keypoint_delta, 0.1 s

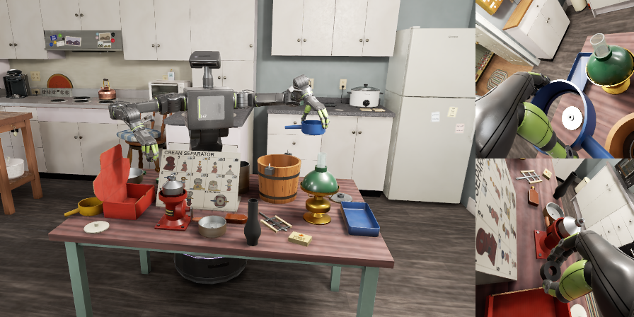R -415 498 1601, 0 100 0, 77 0 -64, 28, tips 15 25 124, 24 67 126, 6 68 125, -10 43 56, -22 42 51. L 376 350 1695, 0 100 1, -68 0 74, 96, tips 16 19 120, 21 -110 121, 4 -109 125, -12 -105 122, -28 -103 103. Base. Camera 748, 0 30 95, 100 -1 0

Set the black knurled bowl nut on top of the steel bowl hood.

R501500500510499491487500510t502517495i498491498m500491497r500499500l501500500 L501500500499500501499500501t496486503i499518505m501512501r500507502l500500500 B500501547
